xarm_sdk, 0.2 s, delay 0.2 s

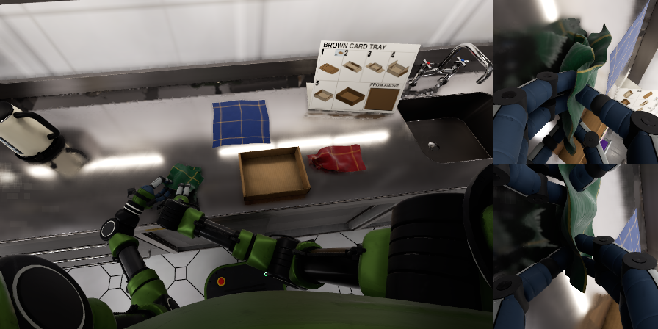R 460 176 49, 85 -4 -52, 50 -23 83, 0, tips 0 -10 146, 12 7 148, -12 7 148. L 490 236 49, 62 -57 -53, 50 -24 83, 0, tips 0 7 143, 12 -6 146, -12 -7 146. Base. Camera 97 -8 848, 48 -7 -88, -15 -99 0
right.set_servo_cartesian([460.5, 176.0, 49.2, 122.0, -10.1, 80.8])
right.set_gripper_position(0)
right.move_thumb(0.0, -10.1, 145.7)
right.move_index(11.5, 6.6, 147.8)
right.move_middle(-11.5, 7.2, 148.1)
left.set_servo_cartesian([490.1, 236.3, 49.3, 122.7, 8.1, 52.4])
left.set_gripper_position(0)
left.move_thumb(0.0, 7.2, 142.8)
left.move_index(11.5, -5.8, 145.6)
left.move_middle(-11.5, -7.1, 145.9)
base.move(0.0, 0.0, 0.0)

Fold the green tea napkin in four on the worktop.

right.set_servo_cartesian([457.5, 176.8, 40.7, 128.6, -11.7, 79.8])
right.set_gripper_position(1)
right.move_thumb(0.0, 3.2, 139.8)
right.move_index(11.5, -5.0, 142.3)
right.move_middle(-11.5, -4.5, 142.1)
left.set_servo_cartesian([486.8, 238.6, 40.6, 129.2, 9.7, 53.3])
left.move_thumb(0.0, 1.6, 140.6)
left.move_index(11.5, 0.9, 142.5)
left.move_middle(-11.5, 0.3, 142.5)
base.move(0.0, -0.2, 0.0)
